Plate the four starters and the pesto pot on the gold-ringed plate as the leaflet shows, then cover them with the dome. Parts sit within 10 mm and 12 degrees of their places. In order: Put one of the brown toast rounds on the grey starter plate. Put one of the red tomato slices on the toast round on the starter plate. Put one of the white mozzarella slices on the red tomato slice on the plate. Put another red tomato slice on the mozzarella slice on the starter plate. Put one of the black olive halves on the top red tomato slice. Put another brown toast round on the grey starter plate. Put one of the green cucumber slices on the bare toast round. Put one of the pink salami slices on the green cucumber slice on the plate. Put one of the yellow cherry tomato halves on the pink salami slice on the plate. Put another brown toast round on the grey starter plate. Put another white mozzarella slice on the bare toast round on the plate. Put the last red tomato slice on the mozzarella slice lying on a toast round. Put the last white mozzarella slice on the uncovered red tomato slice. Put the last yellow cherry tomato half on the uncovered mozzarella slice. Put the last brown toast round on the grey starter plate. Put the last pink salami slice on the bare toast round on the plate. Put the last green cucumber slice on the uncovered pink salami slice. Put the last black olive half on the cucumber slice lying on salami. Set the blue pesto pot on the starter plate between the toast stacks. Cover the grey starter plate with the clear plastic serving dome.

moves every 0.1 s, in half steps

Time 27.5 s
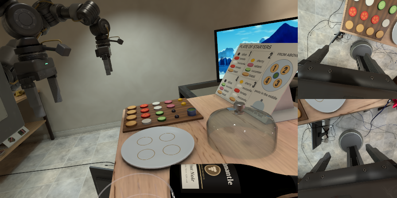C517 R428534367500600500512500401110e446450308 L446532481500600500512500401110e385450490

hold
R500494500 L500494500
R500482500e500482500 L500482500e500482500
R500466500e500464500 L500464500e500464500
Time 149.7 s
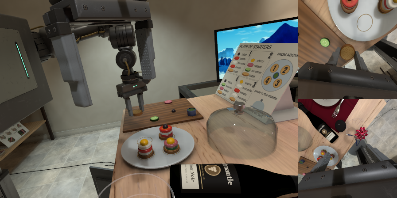C517 R490515310500600500439500420110e462432254 L479568419500600501421500438044e471474476

L522498393e556496399
L520502405498500499500e544500410
L517506419
L510508444
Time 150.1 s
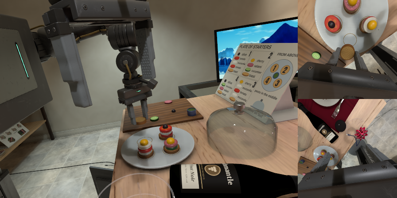C517 R490515310500600500439500420110e462432254 L483569400500600500421500438043e481474456

L506508466
L504504484
hold
hold
hold
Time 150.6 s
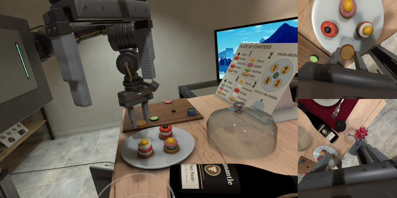C517 R490515310500600500439500420110e462432254 L483570397500600500421500438042e483475452

hold
L503538499
L503572499
L500578500
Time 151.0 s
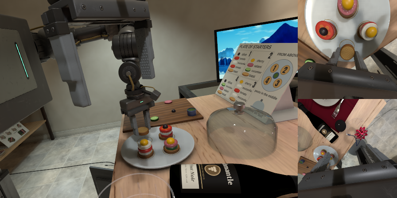C517 R489515310500600500439500420110e462432254 L484579397500600500421500438042e484481451

L502558501
L500536500
L498522499
hold
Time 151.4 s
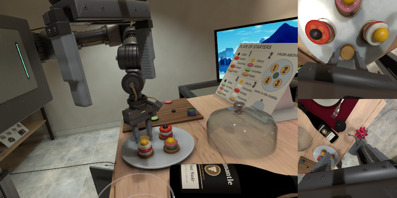C517 R490515310500600500439500420110e462432254 L484586397500600500421500438042e485488450

L500504500500500500518
hold
L500502500
hold
hold
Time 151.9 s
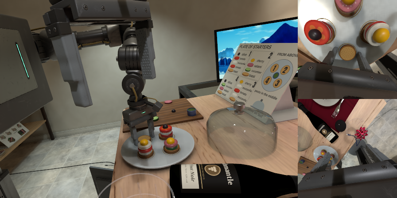C517 R490515310500600500439500420110e462432254 L484586397500600500421500438060e485489450

hold
hold
L500482504e498478499
L503464510
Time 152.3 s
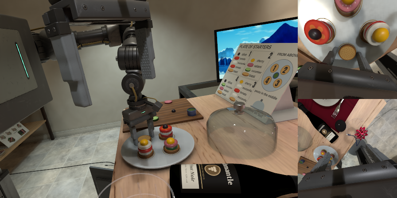C517 R490515310500600500439500420110e462432254 L484585397500600500421500438060e485487450

L509446529
L516440550500500500493
L526444574
L530454592
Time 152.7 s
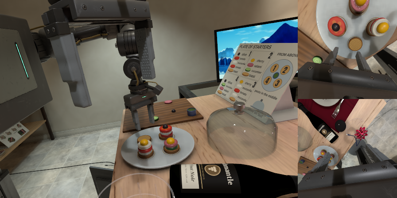C517 R490515310500600500439500420110e462432254 L486575404500600500421500438055e480478461

L535466602
L536474605e449476579
L536482605
L537488603
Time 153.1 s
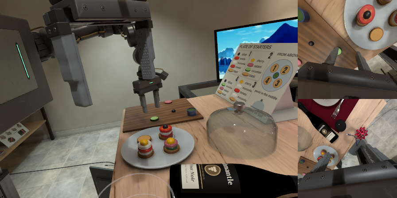C517 R490515310500600500439500420110e462432254 L494568425500600500421500438053e470474477

L536496605
L537500607
L537504607e463502542
L537508607e468502535
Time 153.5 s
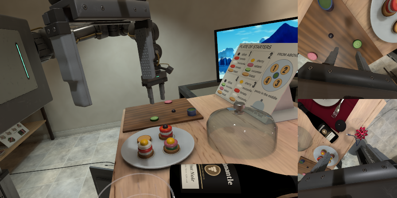C517 R490515310500600500439500420110e462432254 L502568450500600500421499439053e461475488

L535512607e475508527
L535516607e482512521
L536522605e491516512
L537528603e498518506
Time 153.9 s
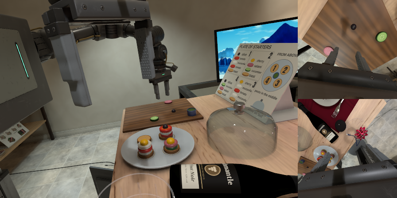C517 R489515310500600500439500420110e462432254 L509571472499600500421499438053e458477492

L531532588e504526501
L526532574e506536500
L518526549
L510520529
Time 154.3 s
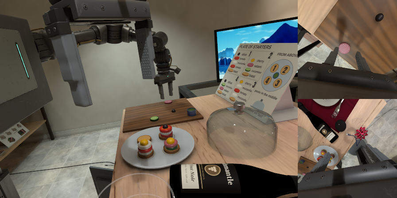C517 R490515310500600500439500420110e462432254 L514576486499600500421499438053e459483492

L506510513
hold
L501498498501500498500
hold
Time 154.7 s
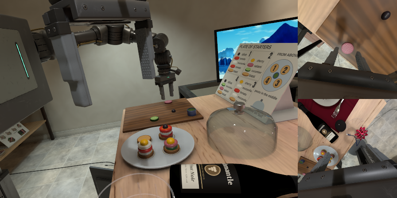C517 R490515310500600500439500420110e462432254 L515578489500600500421500438053e459484492

L500500500
L501510498500498500497
L502528494
L503536492
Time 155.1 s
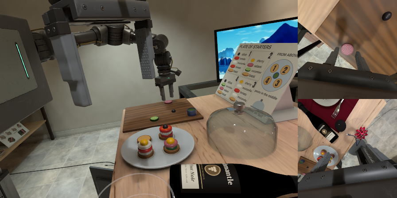C517 R489515310500600500439500420110e462432254 L516581488500600500422500438050e460485492

L500530496500500500497
L501516498
L498506499500500500497
hold
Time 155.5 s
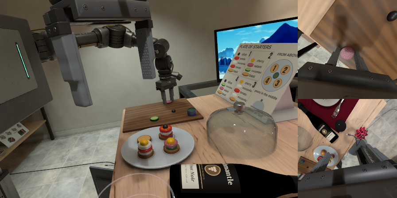C517 R490515310500600500439500420110e462432254 L516585488500600500422500438044e461488491

L500500500500500500497
hold
L500500500500500500497
hold
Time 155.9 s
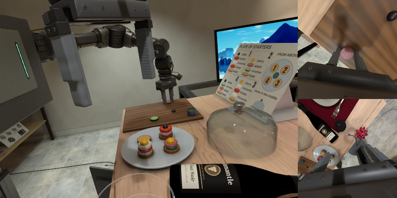C517 R490515310500600500439500420110e462432254 L516585488500600500422500438041e461488491

hold
L498494495500500500497
L494482487
L488470468
